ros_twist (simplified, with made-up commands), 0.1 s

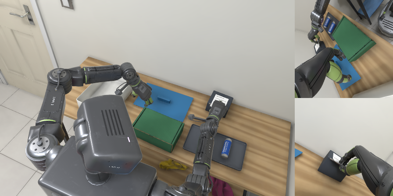R 742 -258 90, 69 -8 -72, 71 -8 70, 1, tips 15 36 124, 24 52 126, 6 52 125, -10 40 63, -21 39 57. L 575 123 152, 31 26 -91, 7 95 30, 62, tips 15 -8 124, 24 -85 125, 6 -85 125, -10 -40 66, -21 -39 59. Base. Camera -195 -221 1114, 62 24 -75, 39 -92 2

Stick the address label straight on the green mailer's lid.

right_twist: {linear: {x: 0.011, y: 0.005, z: 0.087}, angular: {x: 0.00, y: 0.00, z: 0.00}}
right_gripper: {position: 0.000}
right_thumb: {thumb_x: 0.000, thumb_y: 0.000, thumb_z: 0.000}
right_index: {index_x: 0.000, index_y: 0.000, index_z: 0.000}
right_middle: {middle_x: 0.000, middle_y: 0.000, middle_z: 0.000}
right_ring: {ring_x: 0.000, ring_y: 0.000, ring_z: 0.000}
right_little: {little_x: 0.000, little_y: 0.000, little_z: 0.000}
left_twist: {linear: {x: 0.000, y: 0.000, z: 0.000}, angular: {x: 0.00, y: 0.00, z: 0.00}}
left_gripper: {position: 0.062}
left_thumb: {thumb_x: 0.000, thumb_y: 0.000, thumb_z: 0.000}
left_index: {index_x: 0.000, index_y: 0.000, index_z: 0.000}
left_middle: {middle_x: 0.000, middle_y: 0.000, middle_z: 0.000}
left_ring: {ring_x: 0.000, ring_y: 0.000, ring_z: 0.000}
left_little: {little_x: 0.000, little_y: 0.000, little_z: 0.000}
cmd_vel: {linear: {x: 0.000, y: 0.000}, angular: {z: 0.00}}
